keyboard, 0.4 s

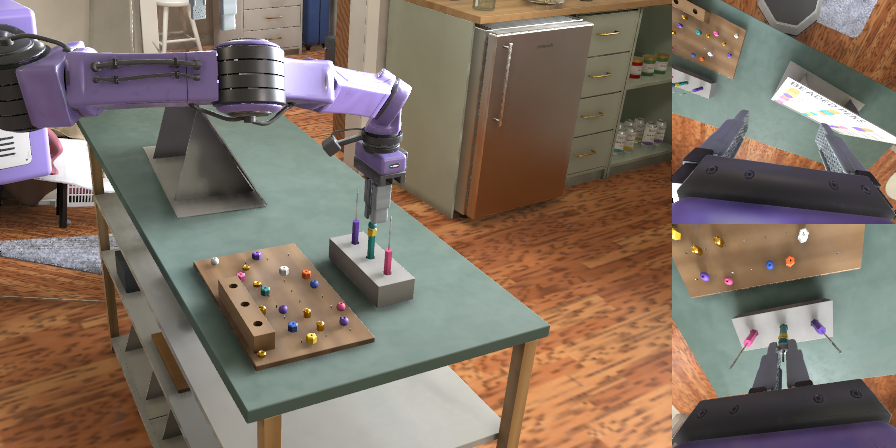R 91 590 1224, 0 100 -1, -45 0 89, 13. L -221 319 1485, 0 100 1, -63 0 77, 94. Base. Camera 721, 2 45 89, 100 -4 0

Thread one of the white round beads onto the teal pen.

R> z15
